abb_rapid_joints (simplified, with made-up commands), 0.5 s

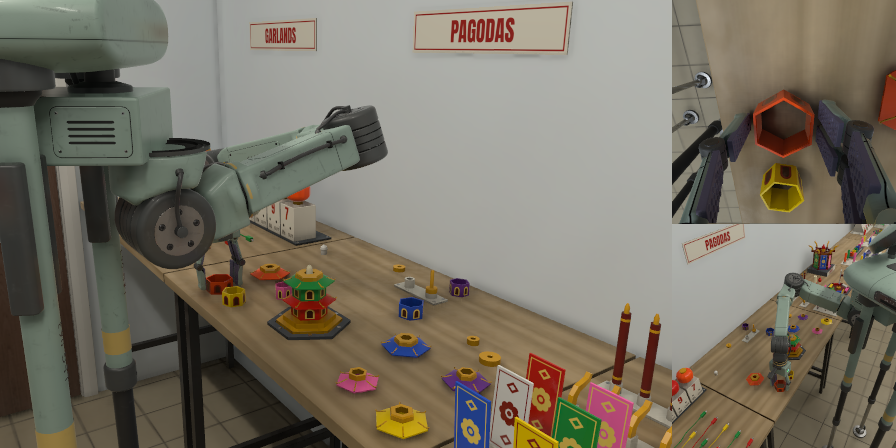R joints -31 105 -100 116 -81 74 27, 242 440 27, 0 1 -100, 88 47 0, 64. Torso joints 618. Base. Camera 402 -844 507, 7 96 -27, 100 -7 1
MoveAbsJ [-31.0,104.7,-100.0,116.5,-81.1,74.3,27.1], v10, fine, tool0;
g_MoveTo 64.3;
Set_torso [618.4];
Set_base [0.0,0.0,0.0];

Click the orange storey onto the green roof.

g_MoveTo 10.7;
Set_base [-0.1,-0.2,0.0];
